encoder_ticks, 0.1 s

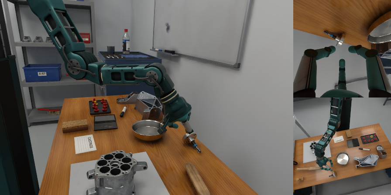R joints 27 23 73 2 -60 -116, 590 -159 112, 47 44 -76, -27 90 35, 41, tips 0 -29 152, 25 14 151, -25 14 152. Torso joints 708. Base. Camera 332 -762 427, 18 93 -31, 98 -17 3
2358,2309,2875,2072,1368,729,41,0,-29,152,25,14,151,-25,14,152,708,0,0,2048

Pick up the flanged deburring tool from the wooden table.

2331,2331,2783,2043,1434,774,29,0,-20,149,14,8,147,-14,8,147,708,0,0,2048
